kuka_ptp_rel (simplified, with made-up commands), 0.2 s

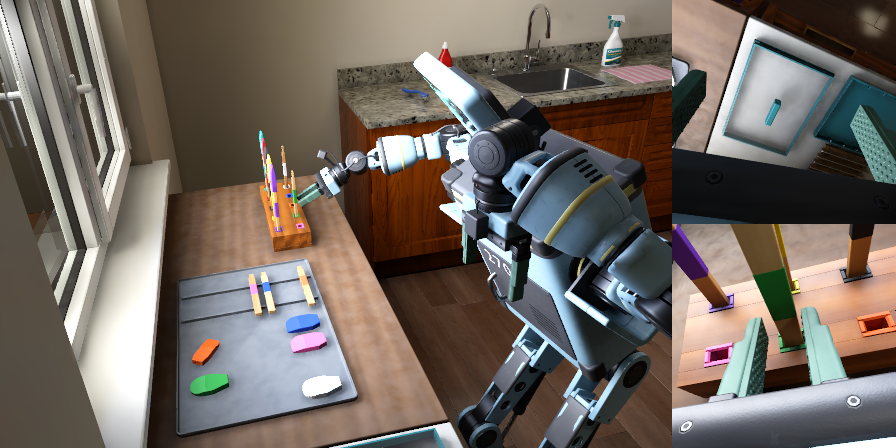R joints 121 123 -106 99 -62 21 -37, 350 -727 105, 87 -17 -47, -19 -98 0, 27. L joints 156 49 -82 108 -50 115 -110, 354 238 385, 0 0 -100, 0 100 0, 110. Torso joints 415. Base. Camera 856 883 903, -32 -83 -47, -92 38 -6

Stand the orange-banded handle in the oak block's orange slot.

R: PTP_REL {A1 -2.22, A2 -0.24, A3 3.10, A4 2.77, A5 0.72, A6 4.98, A7 5.55}
L: PTP_REL {A1 -0.25, A2 -0.18, A3 -0.14, A4 -0.27, A5 -0.27, A6 -0.05, A7 -0.23}
